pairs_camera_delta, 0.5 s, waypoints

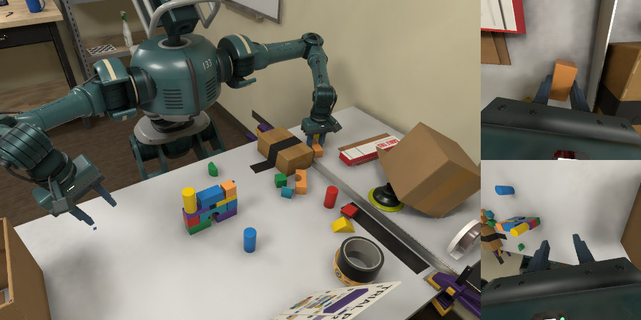R -295 104 681, 25 61 76, -71 64 -29, 46. L 275 -49 1211, 0 78 63, -96 17 -21, 33. Base. Camera 744, 0 -78 -63

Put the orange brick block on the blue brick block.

L: position x=-3 y=-41 z=-36 rotation rx=+0.0 ry=-0.1 rz=+0.1 grip=-33 | base forward=+0 left=+0 turn_left=+0.0
